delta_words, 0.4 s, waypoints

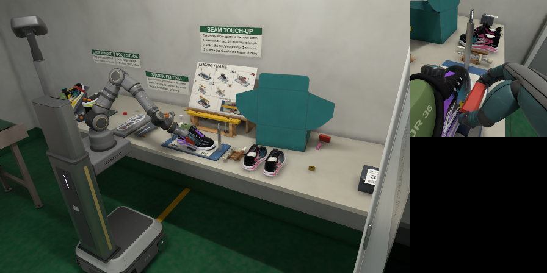R -139 835 1497, 36 82 44, 77 0 -64, 54, tips 13 8 105, 17 74 105, 4 74 105. Base. Camera 922, -3 48 87, 100 7 0

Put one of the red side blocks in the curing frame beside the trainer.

R left 2 down 35 tipaway 0 close 14t502537490i500475496m500485497 B500500500
